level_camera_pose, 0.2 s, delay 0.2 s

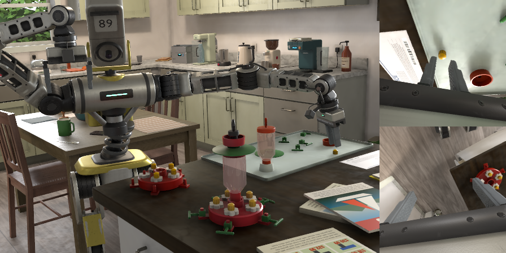R -370 181 1413, 0 100 0, 93 0 36, 110. L 483 439 1585, 20 98 5, -25 0 97, 25. Base. Camera 486, -1 22 98, 100 5 0
R407545603500600500593500536110 L621610646520598505475500597025 B500500500

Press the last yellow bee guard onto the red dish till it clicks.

L621611646521598505476500597025
